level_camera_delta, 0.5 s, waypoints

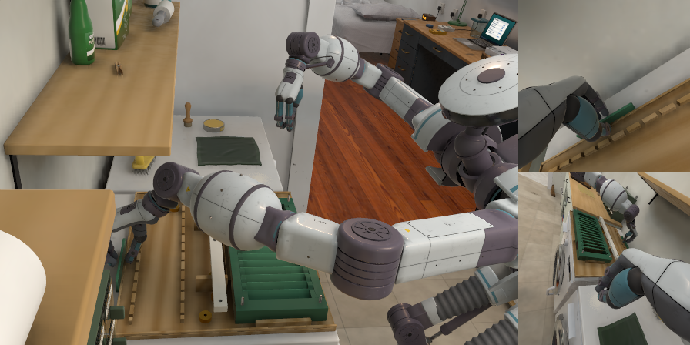R 134 634 1488, 0 100 1, -46 1 -89, 0, tips 22 51 153, 34 64 155, 9 63 154. L -272 784 978, -9 100 -2, 99 9 12, 16, tips 22 -40 153, 29 -77 155, 6 -77 155. Base. Camera 825, 3 48 88, 100 -7 0

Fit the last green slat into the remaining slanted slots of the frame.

R500500500500500500501t500502500i499498499m501500500 L500500500500500500485t500492500i500510500m500508500 B500500500
